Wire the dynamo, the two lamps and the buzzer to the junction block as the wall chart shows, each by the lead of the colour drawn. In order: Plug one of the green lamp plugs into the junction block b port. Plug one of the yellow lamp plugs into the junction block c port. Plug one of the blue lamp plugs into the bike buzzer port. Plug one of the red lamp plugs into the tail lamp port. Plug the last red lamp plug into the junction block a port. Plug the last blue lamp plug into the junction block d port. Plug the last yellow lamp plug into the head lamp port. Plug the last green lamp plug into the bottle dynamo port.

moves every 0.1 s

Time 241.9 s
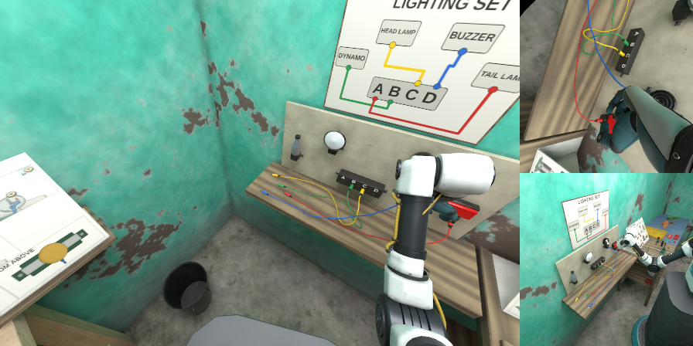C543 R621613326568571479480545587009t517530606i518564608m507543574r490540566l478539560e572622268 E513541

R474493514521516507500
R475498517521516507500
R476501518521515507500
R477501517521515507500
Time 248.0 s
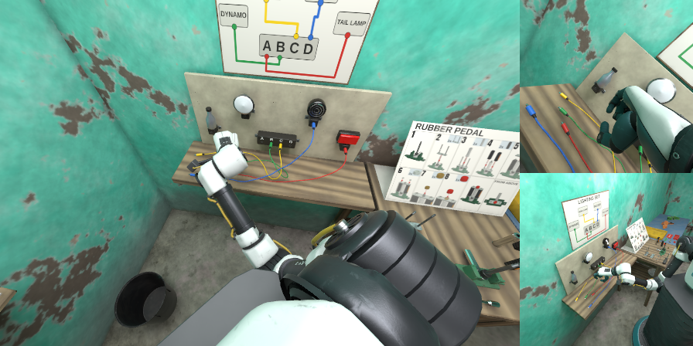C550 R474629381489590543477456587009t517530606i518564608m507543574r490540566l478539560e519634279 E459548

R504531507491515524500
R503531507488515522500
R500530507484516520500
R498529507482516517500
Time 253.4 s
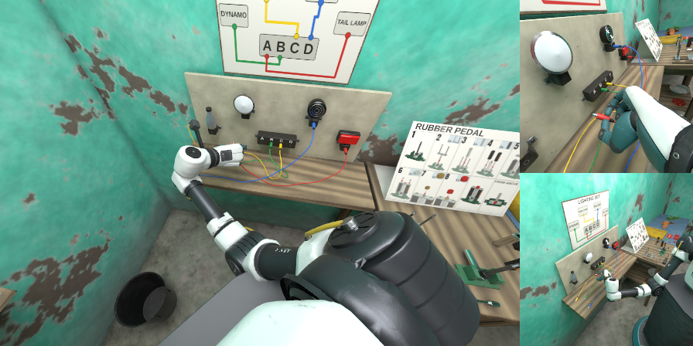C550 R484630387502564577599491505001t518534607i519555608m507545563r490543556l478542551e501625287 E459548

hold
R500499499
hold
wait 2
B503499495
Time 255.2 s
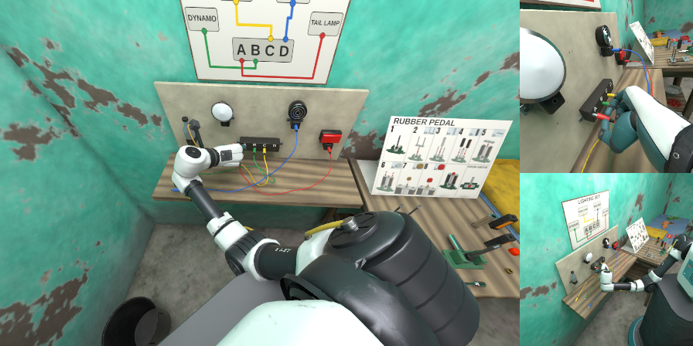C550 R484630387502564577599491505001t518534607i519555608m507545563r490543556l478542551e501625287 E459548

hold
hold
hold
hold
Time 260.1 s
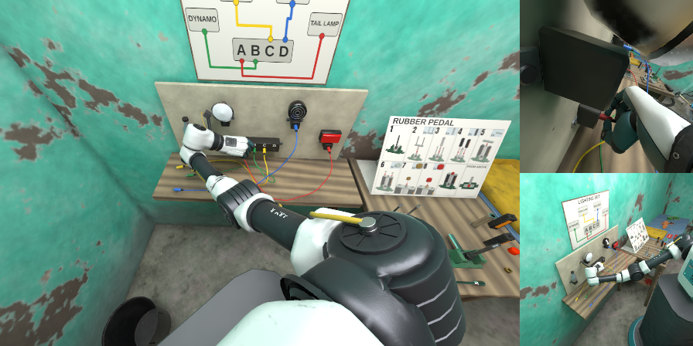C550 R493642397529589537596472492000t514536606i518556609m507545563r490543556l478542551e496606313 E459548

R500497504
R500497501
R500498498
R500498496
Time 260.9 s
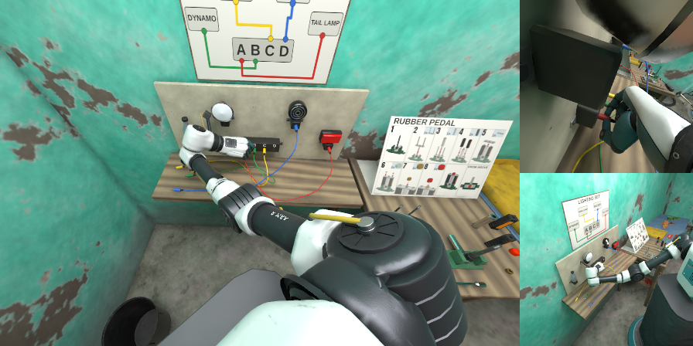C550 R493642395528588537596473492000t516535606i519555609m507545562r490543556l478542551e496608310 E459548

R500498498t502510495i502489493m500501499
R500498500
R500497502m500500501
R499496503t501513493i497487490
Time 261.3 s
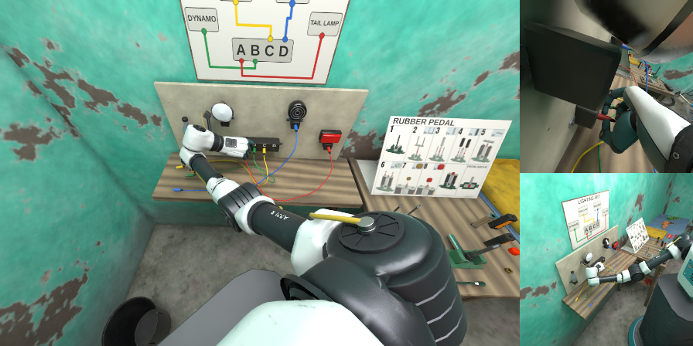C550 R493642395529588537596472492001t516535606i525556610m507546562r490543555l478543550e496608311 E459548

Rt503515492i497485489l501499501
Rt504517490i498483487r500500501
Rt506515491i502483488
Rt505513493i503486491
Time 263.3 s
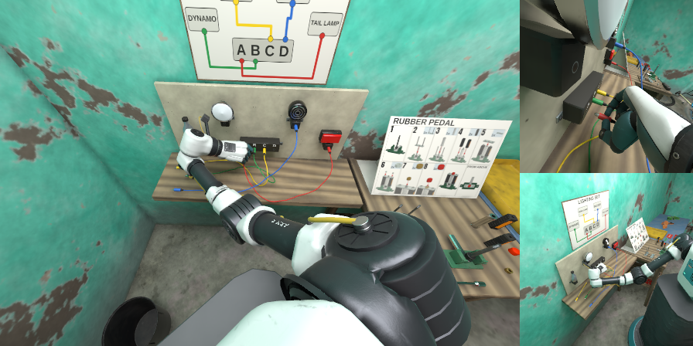C550 R493641389528588537596473492000t517535606i519555609m507546562r490543555l478542551e497613306 E459548

Rt502514492i503487491m500500499r500501499l500501499
Rt501511494i502490493
hold
Rm500500501r500500501l500499501
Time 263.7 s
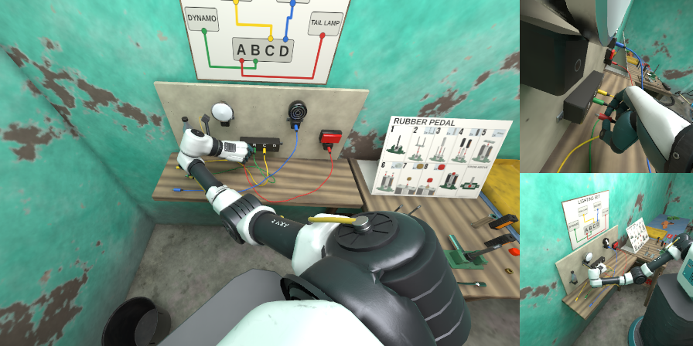C550 R493642389528588537596473492000t516535606i518555609m507546561r490544554l478543550e497613306 E459548

hold
hold
hold
R500497503499498500500
R500497506499496500500
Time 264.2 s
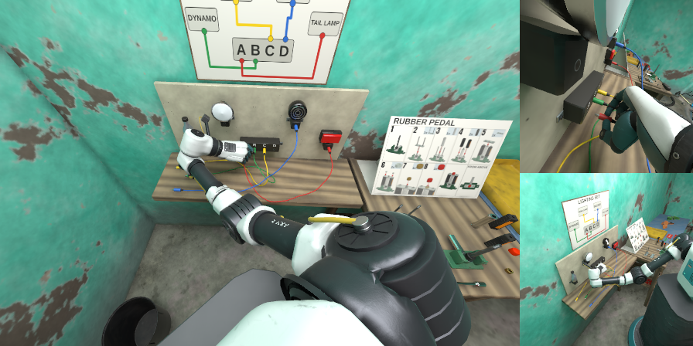C550 R493642390528589537596472494000t516535606i519555609m507546563r490544556l477542551e497613306 E459548

R501498507500496500500
R501499505500497500500
R500498504
R500497503
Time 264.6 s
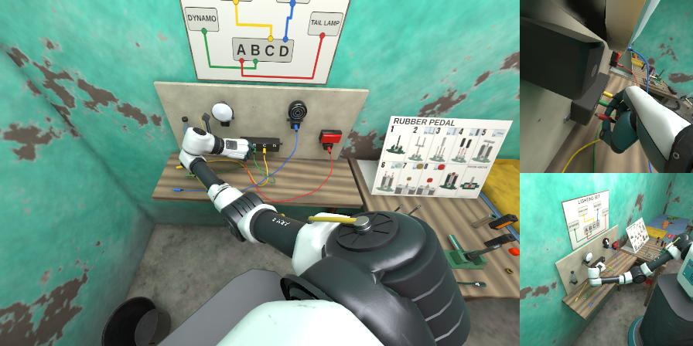C550 R493642392526589538596472498000t516535606i519555609m507546563r490544556l477542551e498612307 E459548

R500498502
R500498502
R500498502
Rt501512493i502488493l501500500
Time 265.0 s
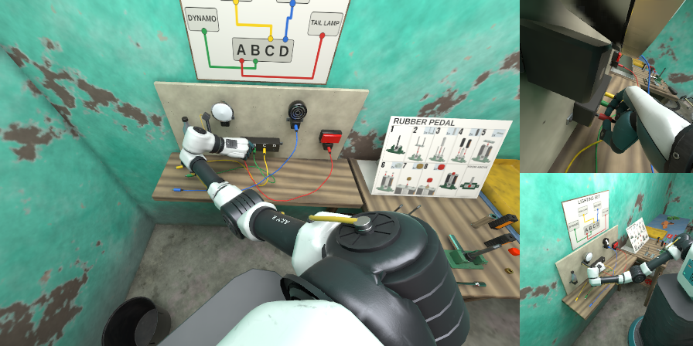C550 R493642394526589537596472498000t515535606i519556609m507546563r490544556l477542551e498611309 E459548

R500498502t502514492i503486492
Rt503515491i502484490
Rt504517489i502482488
R499498501t505519488i504480486
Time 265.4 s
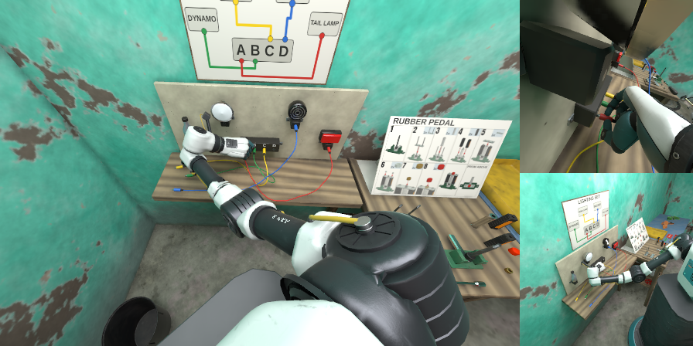C550 R493642395526589538596473498000t514536606i518556609m507546563r490544556l478542551e497611309 E459548

Rt505521486i505479484
hold
hold
hold
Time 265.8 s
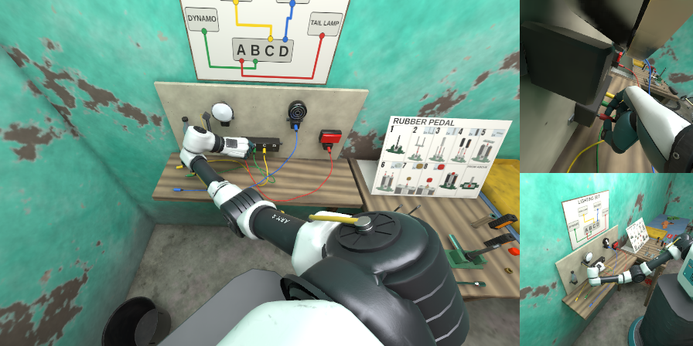C550 R493642395526589538596473498000t514536606i518556609m507546563r490544556l478542551e497610309 E459548

hold
R499497501
R499497503
R499497505
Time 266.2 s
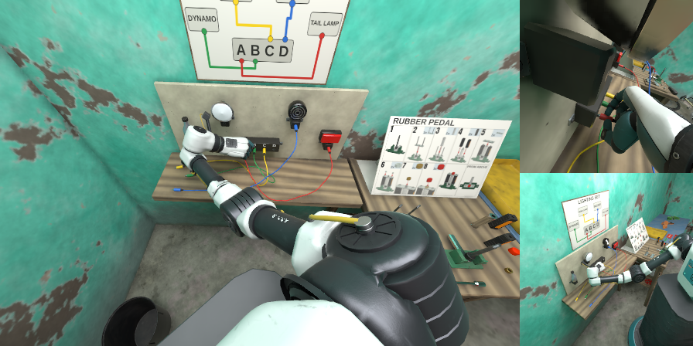C550 R493642395526589537596472498000t514536606i518556610m507546563r490544556l478542551e497610310 E459548

R499497506
R499497507
R498497508
R498497510
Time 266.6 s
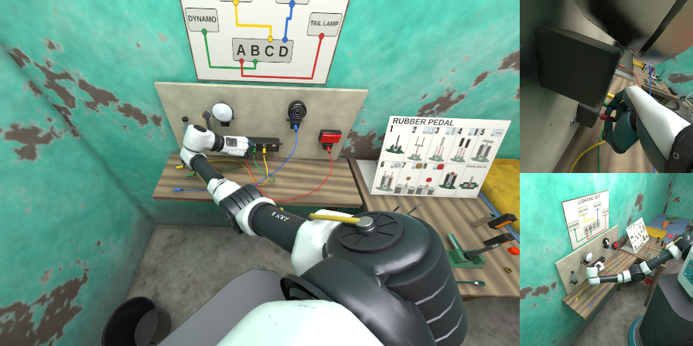C550 R493642397527589537596472498000t512537605i518557610m507546563r490544556l478542551e496609312 E459548

R498496511t508519488i505478483
hold
hold
R499497508
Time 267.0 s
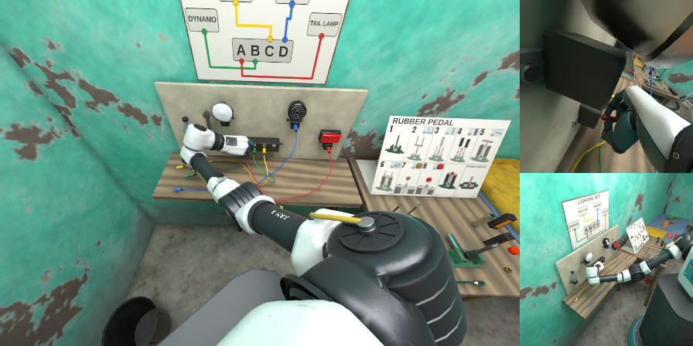C550 R493642398527589537596472497000t513537605i518557610m507546563r490544556l478542551e496608313 E459548

hold
hold
R499497505t505515492i504482488
R499497502t502505498i501493497
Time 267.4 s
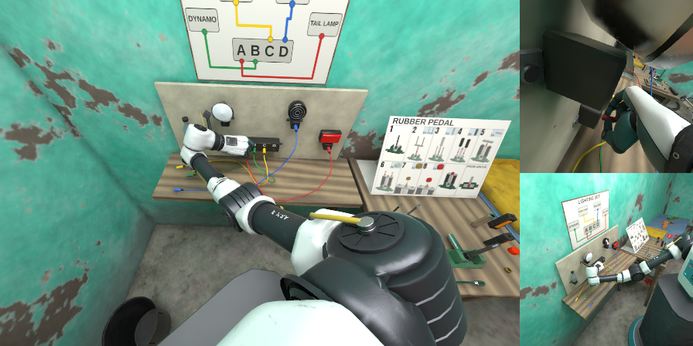C550 R493642397526589538596472498000t513537605i518557610m507546563r490544556l478542551e496608312 E459548

R500498500t500499500i500501500
R500498499t500497500i500503500
R500498498t500495500i499506499
R500498497t502493502i499507498m500499505r500498503l500498504
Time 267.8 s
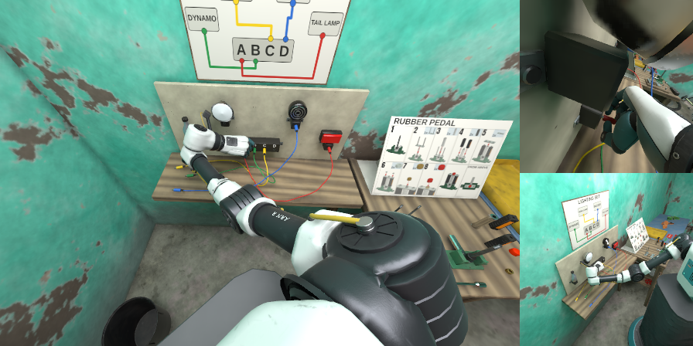C550 R493642396526589538596473498006t513532605i518561609m507546563r490544556l478542551e497609310 E459548

R500499494t504497501i500504499m500499506r500496504l500499503
R500500491t504500500i500500499m499500506r500499504l501498505
R499502489m499500506r500499503l501500503
R499503488t501501500m500499505l500500503
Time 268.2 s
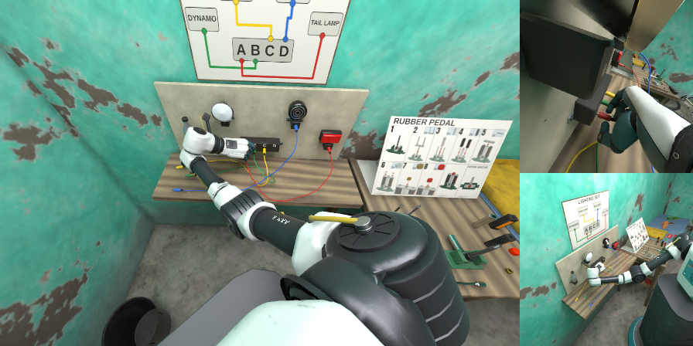C550 R493643393526589538596473498008t517531606i518563608m506544571r490541561l479540556e498611308 E459548

R499502490m500500502r500500502l500500502
R500502492m500500502r500500502
R500500495r500500502l500500502
Rr500500502
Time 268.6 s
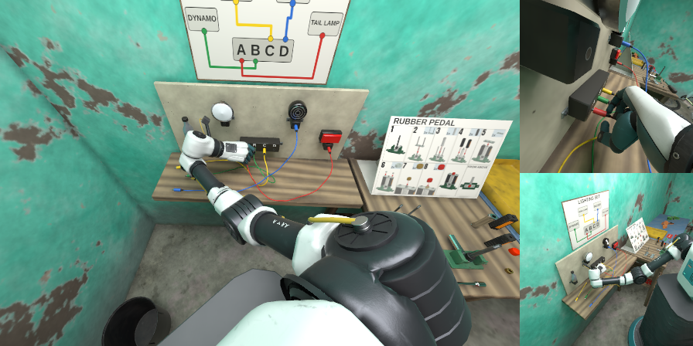C550 R493644391526589538596473498007t517531606i518563608m506544574r490541563l478540559e498613306 E459548

Rm500500501r500500502l501500501
Rr500500502
Rl501499500
hold
R500497498t500505500i500495500
R502495497
R502495496i501495500
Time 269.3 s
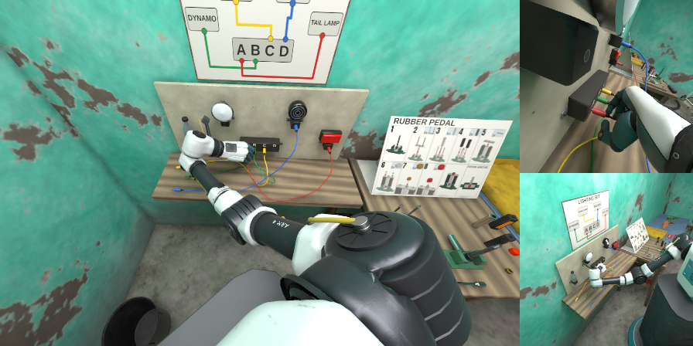C550 R493643391526589538596473498002t517535606i518559608m506544574r490541566l479539559e498614306 E459548

Ri501495500
Ri500495500
Rt500496500i500495500
Rt501501498i501496497
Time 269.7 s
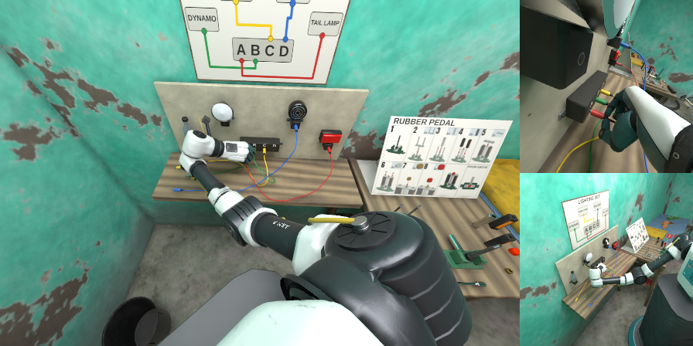C550 R493643390526589538596472498000t517535607i519555609m506544574r490541566l479539559e498614305 E459548

Rt502510494i503490493m500500497r500500498l500501498
Rt503519489i504485488r500500497l500500497
Rt502520488i504482487m500500497l501500497
Rm500500497r500500497l501500498
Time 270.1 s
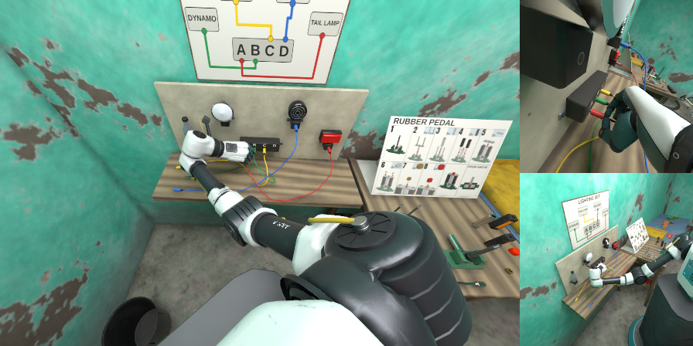C550 R493643390526589538596473498000t518537605i519553607m506544572r490540563l479539557e498614305 E459548

Rt503519488m500500497r500500497l501501498
Rt503520488i504482487m500500497l500500498
Rm500500497r500500497l500500498
hold
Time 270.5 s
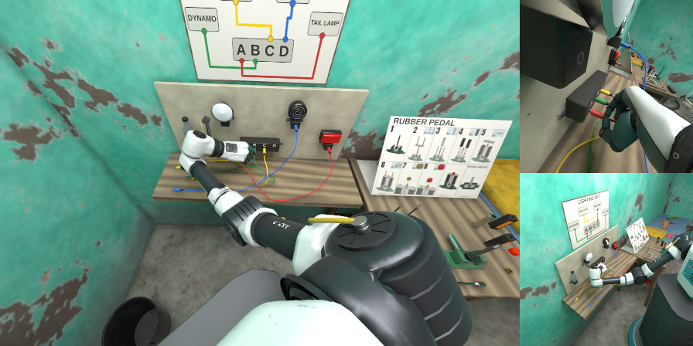C550 R493643390526589538596473498000t518538606i519553607m507544567r491540559l479540554e498614305 E459548

Rt503520487i504481486m500500497r500501497l500501498
hold
Rm500500497r499501498
R500498501m500501498r499501499l500501499
R500498503
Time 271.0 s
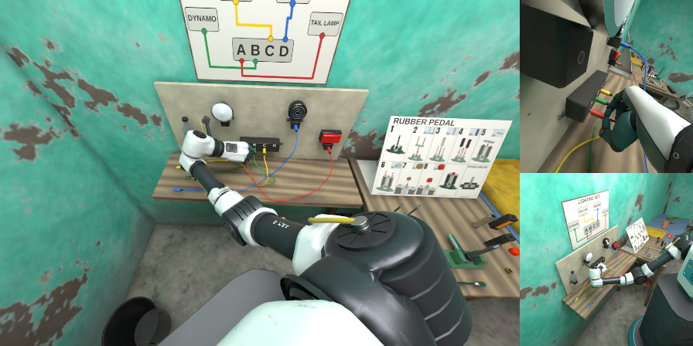C550 R493643390526589537596472498000t517538606i519553608m507544563r490541557l479541552e498614306 E459548

R500497506
R500497509r500501499l500501499
R500496509
R500497507
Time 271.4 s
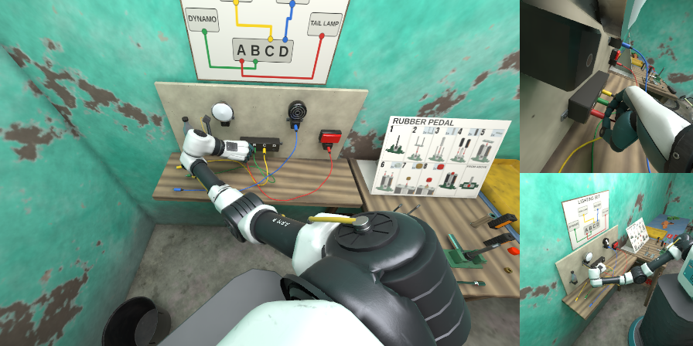C550 R493643392527589537596472498000t517538606i519553608m507545563r490542556l478542551e498613308 E459548

hold
hold
R500497503
R500497500
R500498498
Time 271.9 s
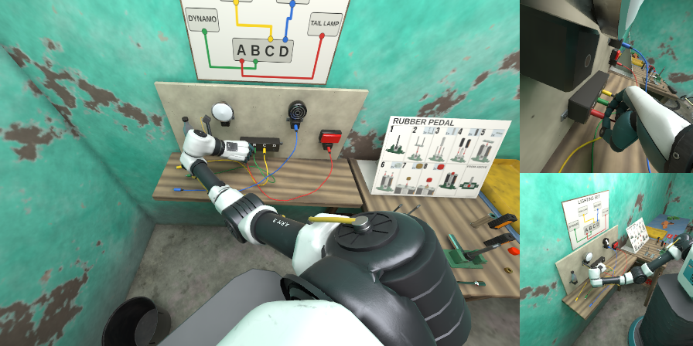C550 R494643392526589538596473498000t517538606i519553608m507545563r490543556l478542551e498613307 E459548

R500498495
hold
hold
R500498497i504481486
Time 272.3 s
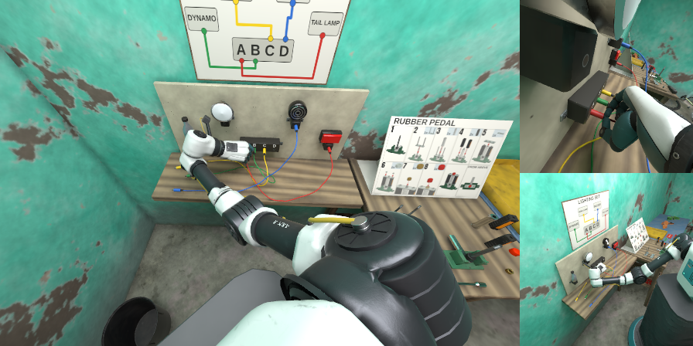C550 R494643391526589538596473498000t517538606i519552608m507545563r490543556l478542551e499614305 E459548

R500498498t502514492i503487491m500499502r500499502l500499501
R500498499t501502498i500501497m500499506r500498506l501498505
Rt500493500i498511500m500499508r500497506l501497506
R500498500t500491501i498512500r500499507l501498506
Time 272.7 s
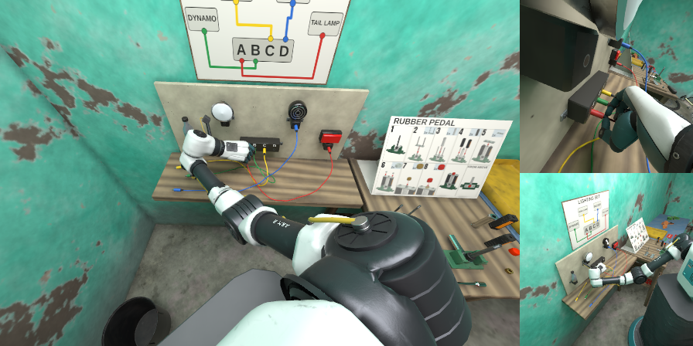C550 R494643391526589538596472498002t518535606i518559607m507544570r490540562l479539556e499613306 E459548

Rt500490502i499510501m500500502
Rt500496501i500503501m500500502r500501503
R500498498m500500503l500500502
R499495496t500501499i500499500r500500501l500500501
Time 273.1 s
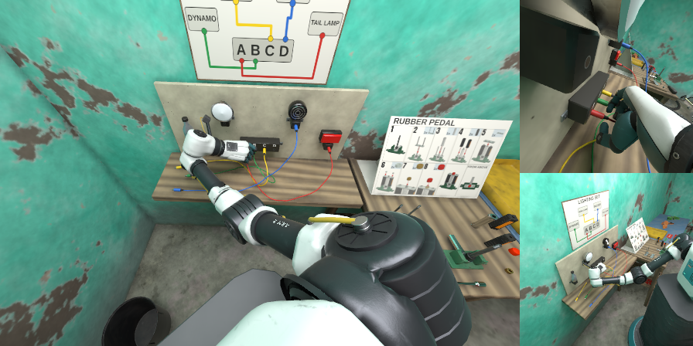C550 R494643391526589538596473498011t518529607i518565608m507544573r490540566l479539559e498613306 E459548

R498491494
R498487492
R497484490
R497481489
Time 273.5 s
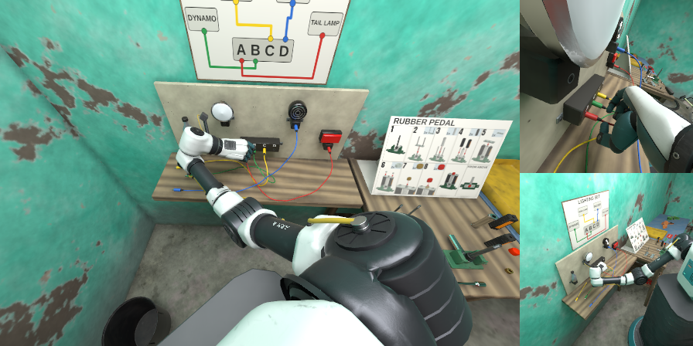C550 R492638388526589538596473498010t518529606i518565608m507544574r490540566l479539559e498614304 E459548

R497481490
R498488493
hold
hold
R500498499
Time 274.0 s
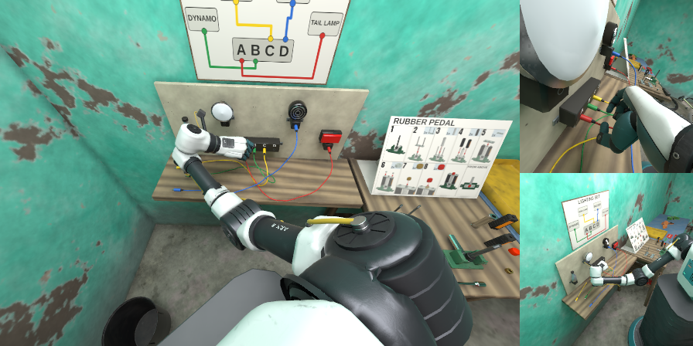C550 R492634386526589538596473498010t518529606i518565608m507544574r490540566l479539559e497615303 E459548

hold
hold
R496491495501500500500
R492485492504498501500
R490481491510495503500
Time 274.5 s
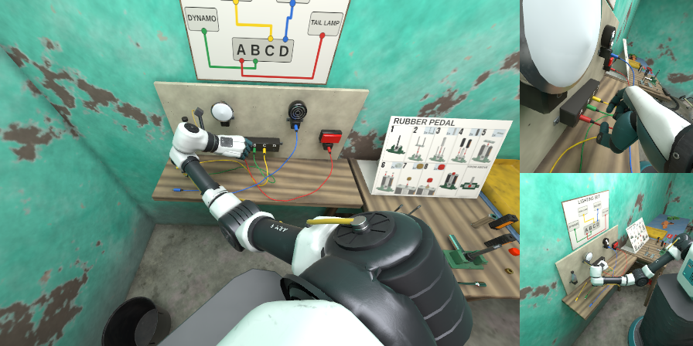C550 R490631385525588540596473498010t518529606i518565608m507544574r490540566l479539559e496615302 E459548

R491480491516493505500
R493479491520492507500
R498481493521492507500
R508491498519493505500
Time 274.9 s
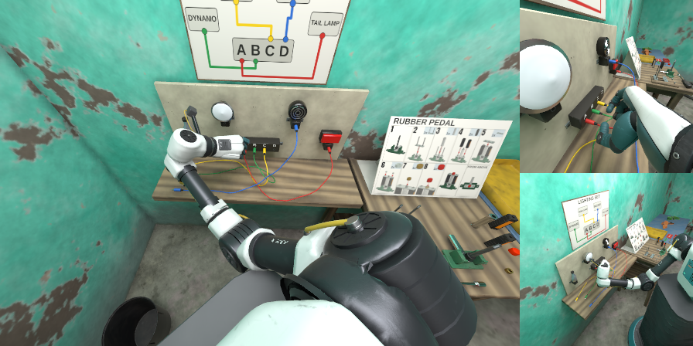C550 R487624383514578561598481503010t518529606i518565608m507544574r490540566l479539559e498622291 E459548

R516500502516494504500
R515500505512495503500
R509495506509496503500
hold
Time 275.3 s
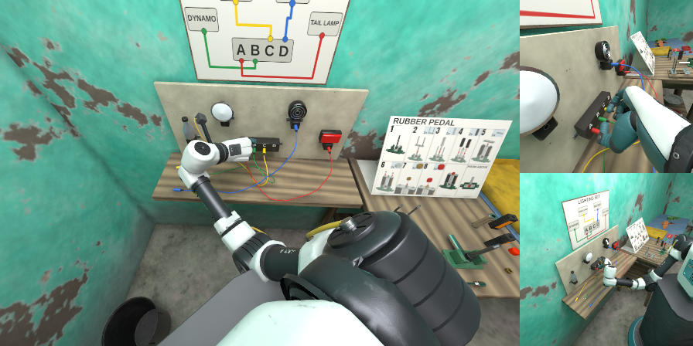C550 R492622386503563577599486508010t518529606i518565608m507544574r490540566l479539559e506628287 E459548

hold
hold
B498500505
B494502519
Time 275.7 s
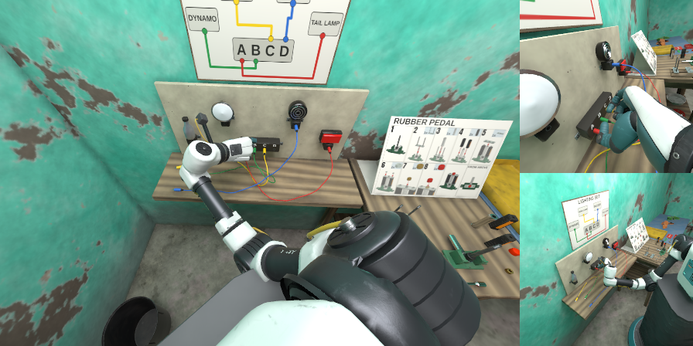C550 R492622386502563578599486508010t518529606i518565608m507544574r490540566l479539559e507628286 E459548

B488503536
B483504549
B481504554
B483504550
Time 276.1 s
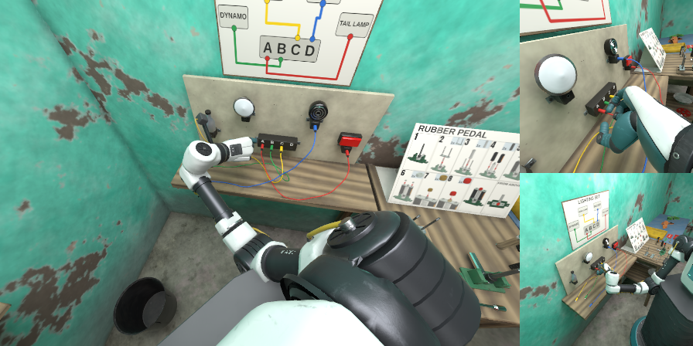C550 R492622385502563578599486508010t518529606i518565608m507544574r490540566l479539559e506628285 E459548

B487503537
B494501519
hold
hold
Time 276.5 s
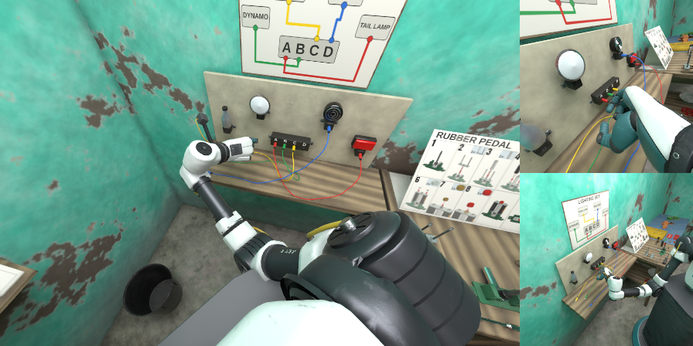C550 R492621386502563578599486508010t518529606i518565608m507544574r490540566l479539559e506628288 E459548

hold
hold
hold
hold
